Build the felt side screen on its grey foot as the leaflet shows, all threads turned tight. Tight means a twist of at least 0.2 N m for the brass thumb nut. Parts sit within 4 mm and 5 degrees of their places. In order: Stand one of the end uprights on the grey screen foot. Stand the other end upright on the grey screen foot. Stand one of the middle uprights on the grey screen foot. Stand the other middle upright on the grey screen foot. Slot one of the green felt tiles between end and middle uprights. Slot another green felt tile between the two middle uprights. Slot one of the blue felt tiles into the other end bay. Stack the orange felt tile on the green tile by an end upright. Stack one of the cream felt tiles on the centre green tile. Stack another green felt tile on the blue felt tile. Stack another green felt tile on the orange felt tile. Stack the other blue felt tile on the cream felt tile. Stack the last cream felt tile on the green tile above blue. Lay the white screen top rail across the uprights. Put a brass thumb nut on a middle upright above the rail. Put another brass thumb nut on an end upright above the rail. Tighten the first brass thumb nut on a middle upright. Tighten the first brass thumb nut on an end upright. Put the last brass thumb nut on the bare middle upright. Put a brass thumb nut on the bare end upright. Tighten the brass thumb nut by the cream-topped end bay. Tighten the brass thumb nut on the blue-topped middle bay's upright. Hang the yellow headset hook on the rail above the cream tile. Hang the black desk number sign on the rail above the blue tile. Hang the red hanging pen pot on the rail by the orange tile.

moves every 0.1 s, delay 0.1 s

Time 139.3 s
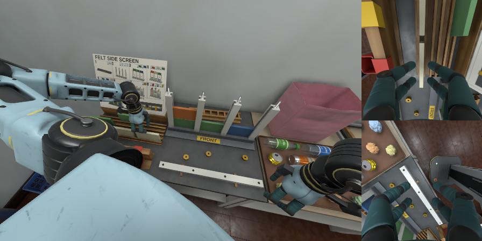C552 R572604266500600500437500423043t518471631i519529631m481529631r481471631e618548205 L451632339500600500517500599023t519519632i519481631m481481631r481519631e398537301 E541552

hold
hold
hold
L500503499
L500508499
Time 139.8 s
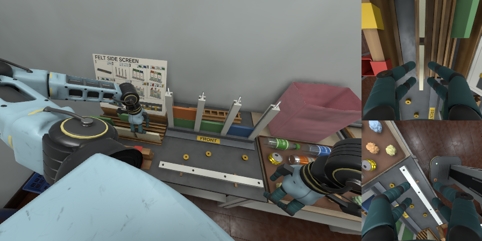C552 R572604266500600500437500423043t518471631i519529631m481529631r481471631e618548205 L451632339500600500517500599023t519519632i519481631m481481631r481519631e398537301 E541552

L499515498
L499520498t500498500i500501500m500501500r500499500
L499522498t500495498i500506498m500506498r500493498
L500521499t500494500i500504500m500505500r500495500
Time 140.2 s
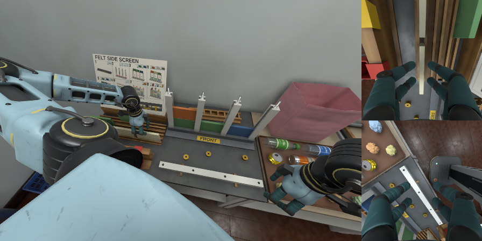C552 R572604266500600500437500423043t518471631i519529631m481529631r481471631e618548205 L451638339500600500517500599022t519519631i519481631m481481631r481519631e400539304 E541552

L500518499t500495500i500504500m500505500r500495500
L500514499t500496501i500503501m500503501r500497501
Lt500496500i500503500m500504500r500496500
Li500504500
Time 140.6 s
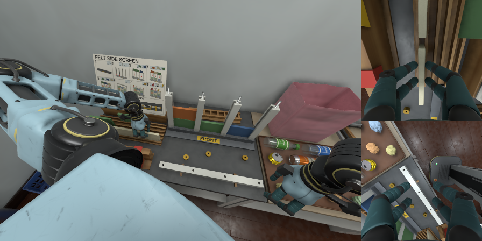C552 R572604266500600500437500423043t518471631i519529631m481529631r481471631e618548205 L451644339500600500517500599011t519513631i519485631m481486631r481514631e401541306 E541552

Lt500497499i500502499m500503499r500497499
Lt500495498i500507498m500508497r500493497
Lt500492496i500511495m500513495r500488495
L500500499t500492496i500512495m500513494
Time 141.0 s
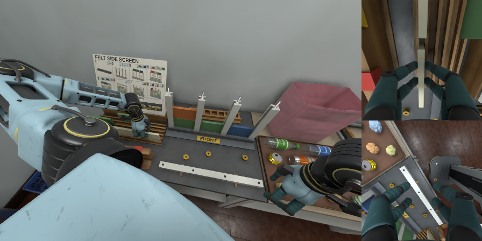C552 R572604266500600500437500423043t518471631i519529631m481529631r481471631e618548205 L451644339500600500517500599007t519511631i519487631m481488631r481511630e401541306 E541552

hold
Lm500511495
Li500510496m500510496
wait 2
L500493499
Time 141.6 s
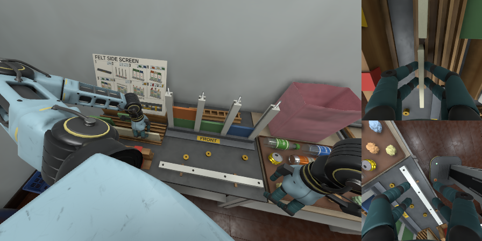C552 R572604266500600500437500423043t518471631i519529631m481529631r481471631e618548205 L451644339500600500517500599005t519510630i519488630m481489630r481510630e401541306 E541552

L500484499
L500468499
L500453499e490487477
L501441498
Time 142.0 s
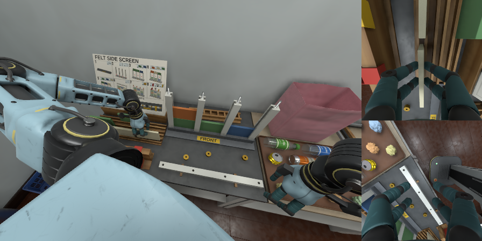C552 R572604266500600500437500423043t518471631i519529631m481529631r481471631e618548205 L451636339500600500516500599005t519510630i519488630m481489630r481510630e399538302 E541552

L501433498
L501429498
L502428498
L503428498e494497481
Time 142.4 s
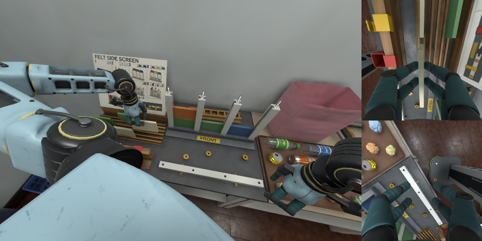C552 R572604266500600500437500423043t518471631i519529631m481529631r481471631e618547205 L451613339500600501516499599005t519509630i519488630m481489630r481510630e396532292 E541552

L504428498e495503488
L508429497
L514431496
L529440495
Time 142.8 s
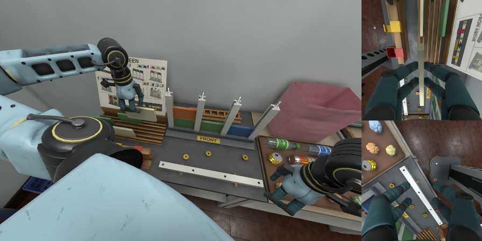C552 R573604266500600500437500423043t518471631i519529631m481529631r481471631e618548205 L454590339500600501517499599005t519509630i519488630m481489630r481510630e395534290 E541552

L543452495
L557468494
L566481494
L570490493t500495498
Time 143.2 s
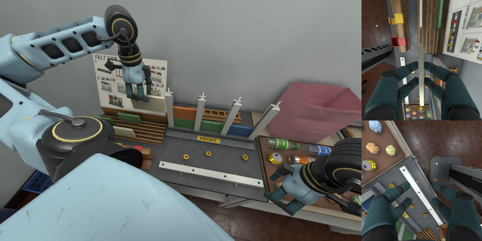C552 R573604266500600500437500423043t518471631i519529631m481529631r481471631e618548205 L470577338499600501517500599005t519509630i519488630m481489630r481510630e402539308 E541552

L572493492
L573495492e576540563
L573495492e579524550
L573495491e576508538
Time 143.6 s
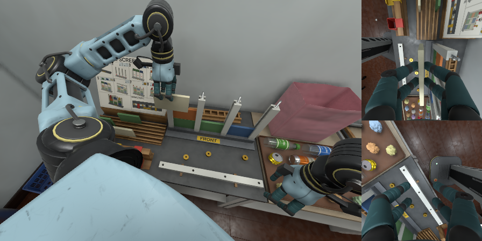C552 R572604266500600500437500423043t518471631i519529631m481529631r481471631e618548205 L493575336499600500516501599005t519510630i519488630m481489630r481510630e425552330 E541552

L572494491e573495528
L572494491e567483520
L570495493
Re501498500 L563496498e553472506
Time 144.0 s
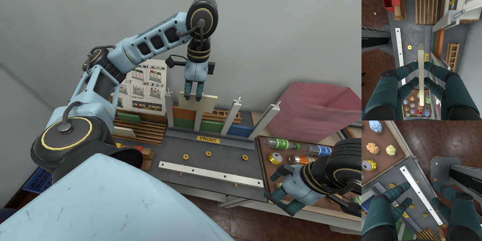C552 R572605266500600500437500423043t518471631i519529631m481529631r481471631e618548205 L517574335499600500517501599005t519510630i519488630m481489630r481510630e448550338 E541552

L554498505e543469501
L542498516e530469498
L531498525e523475497
L521498531e516480497
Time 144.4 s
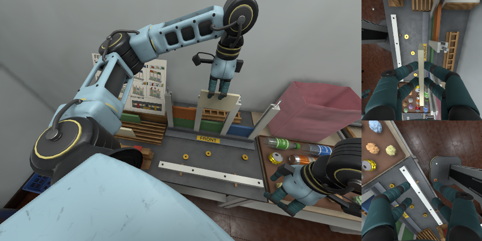C552 R572604266500600500437500423043t518471631i519529631m481529631r481471631e617547205 L533572339498600500517501599005t519510630i519488630m481489630r481510630e460540339 E541552

L515499532e512486497
L509500529
L506500523
L502500515
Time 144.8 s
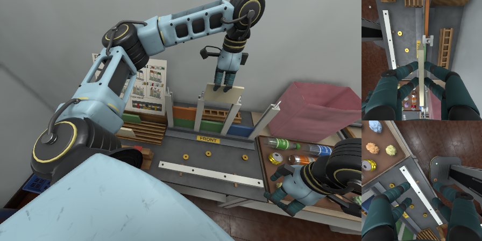C552 R572604266500600500437500423043t518471631i519529631m481529631r481471631e618547205 L537572348499600500517501599005t519510630i519488630m481489630r481510630e464536338 E541552

L500501507
L499502502
hold
hold
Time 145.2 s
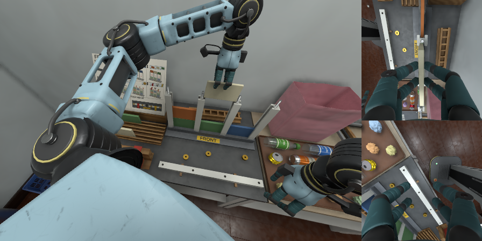C552 R572604266500600500437500423043t518471631i519529631m481529631r481471631e618547205 L537573350500600500517500599005t519510630i519488630m481489630r481510630e464536338 E541552

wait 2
L498501500500501500500
L497504501500503500500
L498506500
L498508500
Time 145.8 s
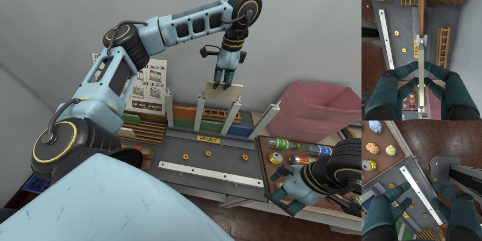C552 R572604266500600500437500423043t518471631i519529631m481529631r481471631e618547205 L537574351500600500518500598005t519510630i519488630m481489630r481510630e463537338 E541552

L499510499
L499512499
L499514498
L499517498
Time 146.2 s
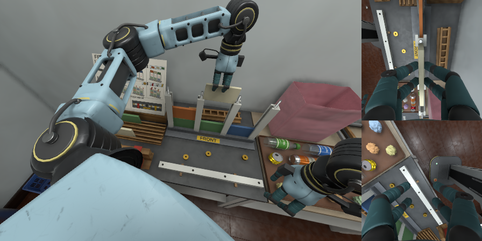C552 R572604266500600500437500423043t518471631i519529631m481529631r481471631e618547205 L537578351500600500519500598005t519510630i519488630m481489630r481510630e463539338 E541552

L499524498505500499500
L499531498510500498500
L499536497515500497500
L499538496519500496500
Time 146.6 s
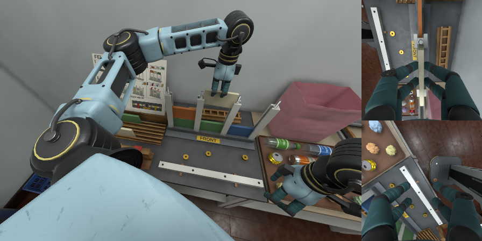C552 R572604266500600500437500423043t518471631i519529631m481529631r481471631e618547205 L537586351501600507519493598005t519510630i519488630m481489630r481510630e460542339 E541552

L498538496521500496500
L499539496522500496500
L499543496517500496500t500495498r500488494
L499546497512501497500
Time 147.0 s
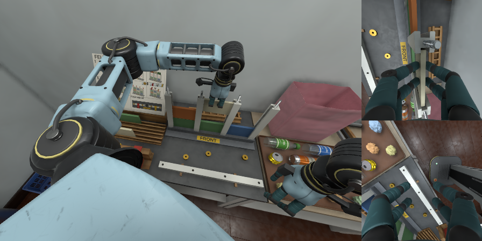C552 R572604266500600500437500423043t518471631i519529631m481529631r481471631e618547205 L537599350504595530518470594005t519511631i519489629m481490630r481511631e458546339 E541552

L499542498507501498500
L499534499
L499524499
L499516499t500495498i500505498m500506498r500490495
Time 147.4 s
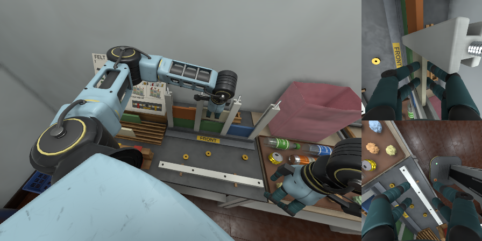C552 R572604266500600500437500423043t518471631i519529631m481529631r481471631e618547205 L537612350506593537518462591005t519511631i519490629m481491629r481512631e458551339 E541552

L499509500t500498499i500502499m500502499r500496498
L499504500t500501500i500499500m500499500r500501500
Lt500503500i500497500m500496500r500503500
Lt500505500i500495501m500494501r500504500
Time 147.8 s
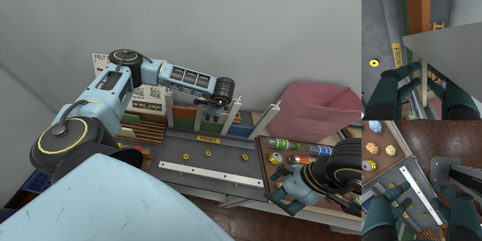C552 R572604266500600500437500423043t518471631i519529631m481529631r481471631e618547205 L537616350507592538518462591008t519513631i519489629m481490629r481514631e458552339 E541552

Lt500508499i500490501m500490501r500508499
Lt500507500i500488502m500490502r500506500
Lt500504500i500492501m500494501r500504500
Li500498501
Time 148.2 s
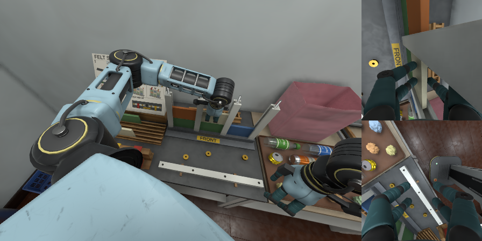C552 R572604266500600500437500423043t518471631i519529631m481529631r481471631e618547205 L537616350506592538518462591025t519521631i519479630m481481630r481521631e458552339 E541552

hold
hold
L499492499
L499485497499500500500i500501500r500499500
L498476488495499501500t500496499i500506498m500505499r500494498e500488501
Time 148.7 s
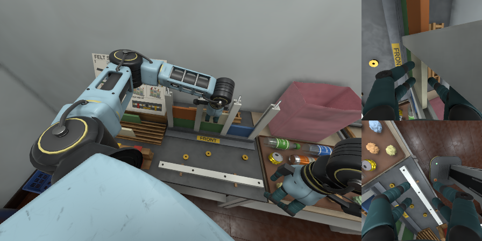C552 R572604266500600500437500423043t518471631i519529631m481529631r481471631e618547205 L537615350506592538518462591026t519521631i519479631m481480631r481521631e458551339 E541552

L496473476490499502500t500500501i500501500m500499500r500499500
L494478461485499503500t500497499i500505499m500505499r500495499
L491486450480499503500t500500501i500499501m500499501r500502501
L479494450479499504500
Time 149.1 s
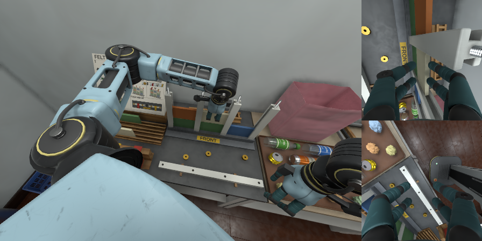C552 R572604266500600500437500423043t518471631i519529631m481529631r481471631e618547205 L536607342504596527518473595021t519519631i519482630m481482630r481518630e458548339 E541552

L465500457480499504500r500502501
L449506475485499503500
L438509492490499502500i500499500
L431511504
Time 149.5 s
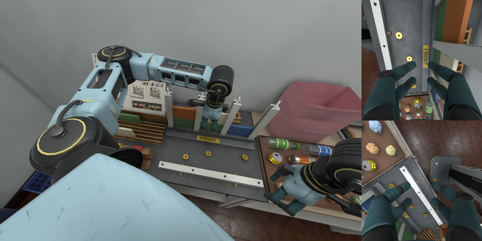C552 R572604266500600500437500423043t518471631i519529631m481529631r481471631e617547205 L524607329501600507517493598022t519519632i519481631m481481631r481519631e445550338 E541552

L429512509497500501500
L428513511497500501500
L429513511
L428513511
